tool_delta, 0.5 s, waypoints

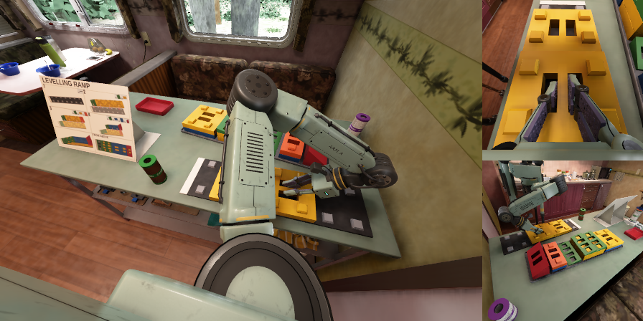R 171 498 287, -70 69 18, 24 -1 97, 18. Base. Head 14 50. Camera 543, 0 77 64, 100 0 0

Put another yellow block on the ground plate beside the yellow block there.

R496499504500500500482 B500500500
